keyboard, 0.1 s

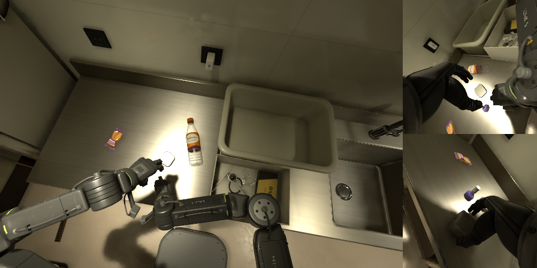R -123 831 83, 0 100 0, -31 0 95, 63, tips 12 2 104, 20 77 105, 5 77 106, -8 34 55, -18 32 50. L -131 644 113, 0 100 0, -64 0 -77, 51, tips 12 -7 105, 20 -71 105, 5 -71 105, -8 -34 55, -18 -33 50. Base. Camera 1666, 4 92 38, 100 -5 0

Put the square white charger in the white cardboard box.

-
